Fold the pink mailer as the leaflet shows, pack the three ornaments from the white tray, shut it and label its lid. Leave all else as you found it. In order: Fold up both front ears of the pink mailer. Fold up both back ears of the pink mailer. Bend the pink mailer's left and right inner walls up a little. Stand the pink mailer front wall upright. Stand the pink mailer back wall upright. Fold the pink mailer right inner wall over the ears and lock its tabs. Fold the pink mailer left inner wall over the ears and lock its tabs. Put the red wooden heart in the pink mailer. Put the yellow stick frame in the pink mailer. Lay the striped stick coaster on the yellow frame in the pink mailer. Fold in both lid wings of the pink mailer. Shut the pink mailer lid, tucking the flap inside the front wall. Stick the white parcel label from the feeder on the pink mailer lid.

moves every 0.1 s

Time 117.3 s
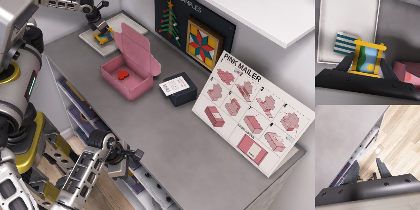C550 R477744374534594500500500400050e427705311 L431754570526594521561501421075e349681546

L480495445499497500500e476494486
L502496444499497501500e501499501
L522499446499497501500e526506515
L536501451
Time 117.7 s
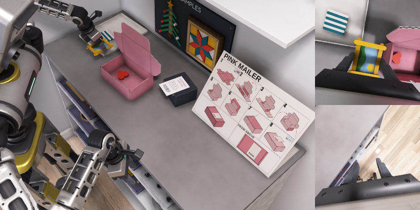C550 R477743374534594500500500400050e427705311 L431752546525594522565500424075e348681545

L543501454499499500500
L545500455499499500500
L545500455499499500500
L544500456499498500500
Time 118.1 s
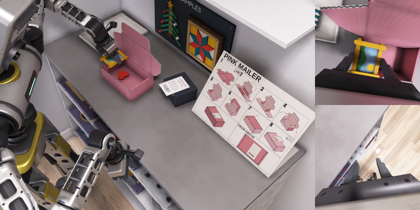C550 R477744374534594500500500400050e427705311 L447752529524595522566500425075e377687554

L543500457
L540500459500499500500e567508489
L531500468e550503488
L518500482
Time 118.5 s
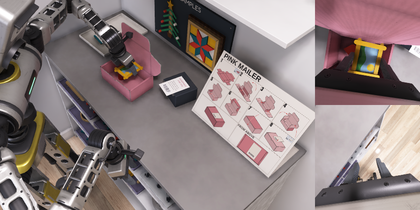C550 R477744374534594500500500400050e427705311 L467752509523595522568501426075e406690550

L507501493
hold
L500500500
hold
hold
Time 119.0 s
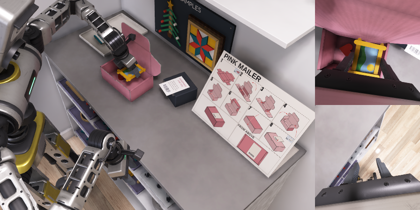C550 R477744374534594500500500400050e427705311 L469752507524595522567500426075e408691549

L500513501500499500500
L501526501500498499500
L501531501
L500530500
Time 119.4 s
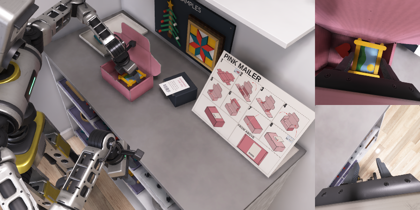C550 R477744374534594500500500400050e427705311 L469763508524594522569500427075e409694548

L500530500
L500529500
L500523500
L500515500500500500510
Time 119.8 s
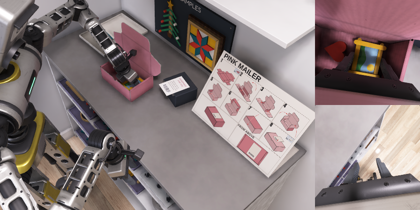C550 R477744374534594500500500400050e427705311 L469774508524594522569500427075e411698547

L500507500500500500509
L500502500
hold
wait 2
L500490500
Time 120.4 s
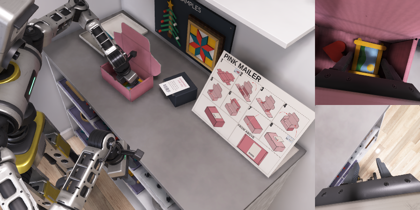C550 R477744374534594500500500400050e427705311 L469775508524594522569500427084e411698547

L500476500
L498457502
L493447506500500501504
L479457520499501502500
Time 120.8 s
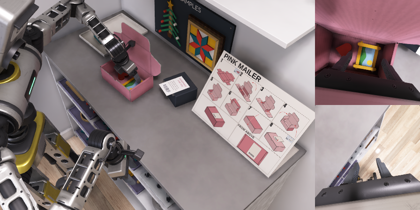C550 R477744374534594500500500400050e427705311 L468759509524595522569500427088e407693549

L464476535499502502505
L456490543498503502500
L453497545498503502504e425485504
L453500545499503502500e427488494
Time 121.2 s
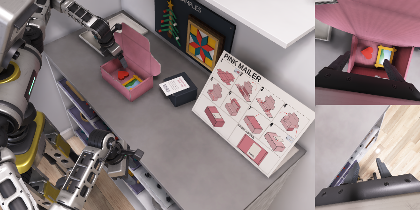C550 R477744374534594500500500400050e427705311 L450752527522596519566500425097e377686554

L454501544499503502504e429489487
L455501546498503502500e437488481
L458502549498503503503e449491479
L468504555499503503500
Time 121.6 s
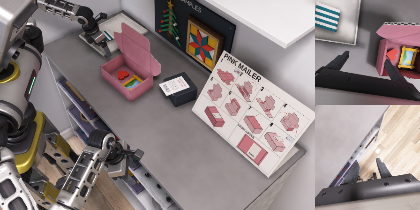C550 R477744374534594500500500400050e427705311 L430753547520597515562499422104e350681546

L478505559500503502500
L486507562500503501500e498500499
L490508563499502502505e507507505
L493508560499502502500
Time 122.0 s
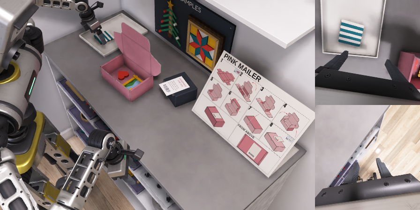C550 R477743374534594500500500400050e427705311 L423755574518598512559499419109e347682545

L495507553
L497504535
L499502516501501501500
L500501505
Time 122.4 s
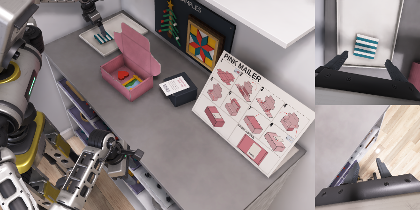C550 R477744374534594500500500400050e427705311 L421757590517598512558500418109e353683548

hold
L500500500500500500500
hold
hold
L505514506500499500500
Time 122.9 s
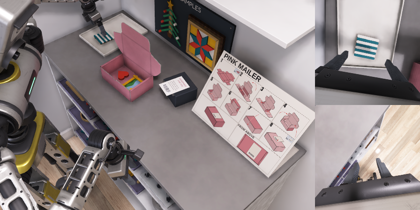C550 R477744374534594500500500400050e427705311 L421758591517598512558500418109e353683548

L509528512500498500500
L510534512
L508532509500499500500
L505524505
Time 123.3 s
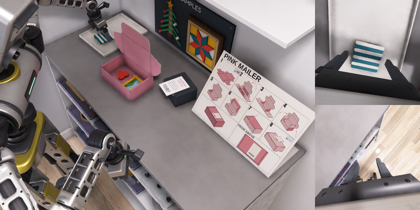C550 R477744374534594500500500400050e427705311 L425771595516598512559500420109e363686551

L503516502
L501508501
hold
hold
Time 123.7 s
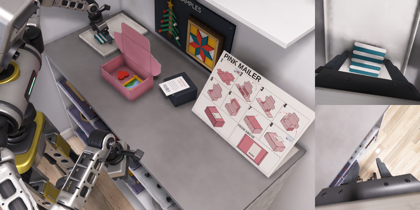C550 R477744374534594500500500400050e427705311 L425775596516598512560500420109e366686552

L500501500500500500493
hold
hold
L500501500500500500493
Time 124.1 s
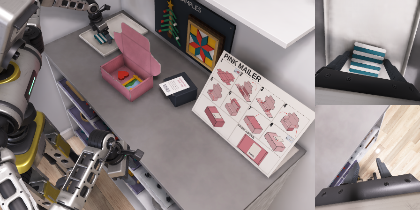C550 R477744374534594500500500400050e427705311 L426775596516598512560500420095e366686552

hold
L500501500500500500493
hold
hold
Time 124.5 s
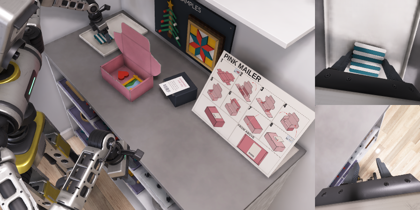C550 R477744374534594500500500400050e427705311 L426775596516598512560500420088e366686552

L500501500500500500493
hold
hold
hold
L500494500500500500493
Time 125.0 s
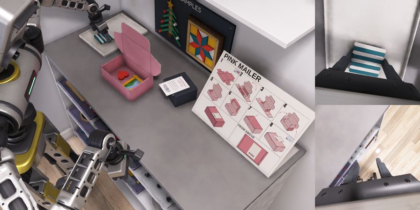C550 R477744374534594500500500400050e427705311 L425775596516598512560500420085e366686552

L500484498500500500504
L501468490e480497494
L502457478500499500500e475496492
L504465461500498500500
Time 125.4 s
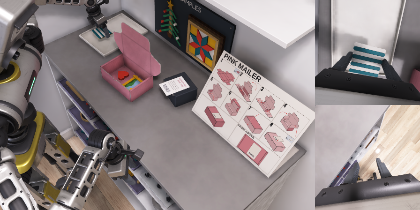C550 R477744374534594500500500400050e427705311 L426760589517598513561500420085e358685550

L506480446500497500500
L507488439499497500500
L507490437499497500500e492497496
L508492437e498500499
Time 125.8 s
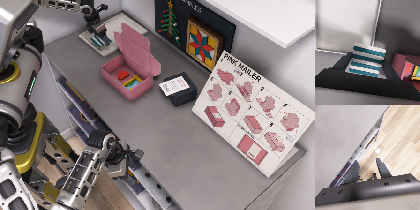C550 R477744374534594500500500400050e427705311 L429755562516598514564501423085e351682547

L510492438499498500500e504502502
L518494441499497500500
L528496445
L537498450499498500500
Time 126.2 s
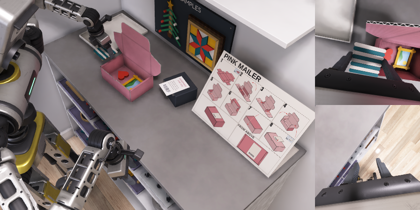C550 R477744374534594500500500400050e427705311 L439752537516598514566500425085e360683550

L543499454
L545500456500499500500
L545500457500499500500
L543500459
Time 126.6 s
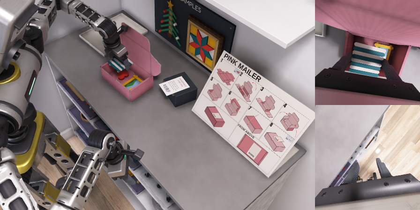C550 R477744374534594500500500400050e427705311 L458752517515598514568500427085e389688553

L538500463499499499500e556506489
L525500475
L512499489
L503500497500500500500
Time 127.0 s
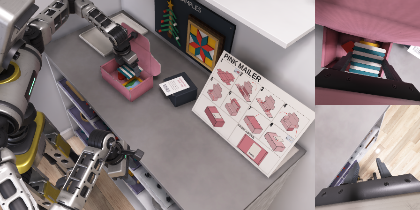C550 R477744374534594500500500400050e427705311 L468752508515598514569500427085e406690550

L500500499
hold
L500500500
L500503500
L500518500
